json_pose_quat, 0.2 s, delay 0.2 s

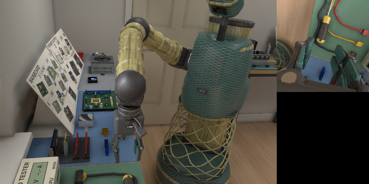R 945 -5 139, -1 1 -100, 70 -72 -1, 52. Base. Camera 1418 297 638, -77 -45 -45, -54 84 7
{"arm": {"position": [0.945, -0.005, 0.139], "rotation": [0.006, -0.927, -0.375, 0.002], "gripper": 0.052}, "base": [0.000, 0.000, 0.000]}

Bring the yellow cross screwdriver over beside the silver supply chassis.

{"arm": {"position": [0.950, -0.009, 0.135], "rotation": [0.002, -0.929, -0.370, 0.003]}}
